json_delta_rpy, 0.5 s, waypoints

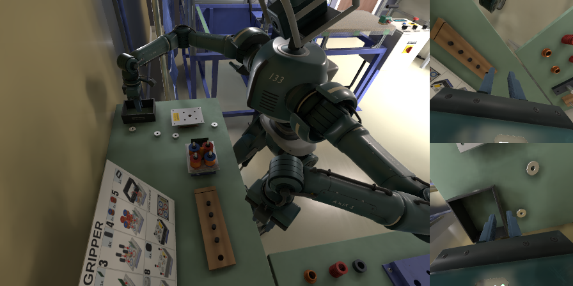R 516 -328 95, 0 1 -100, 29 96 1, 24. L 322 371 181, 0 0 -100, -39 92 0, 29. Base. Camera 554 527 728, -31 -61 -73, -91 41 4

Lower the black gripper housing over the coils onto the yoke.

{"right": {"position": {"x": 0.0, "y": -0.3, "z": -10.4}, "rotation": {"roll": -0.1, "pitch": -0.2, "yaw": -0.1}, "grip": 0.16}, "left": {"position": {"x": -0.2, "y": -0.7, "z": 0.5}, "rotation": {"roll": -0.3, "pitch": 0.6, "yaw": 0.0}}, "base": {"forward": 0.2, "left": 0.0, "turn_left": 0.0}}
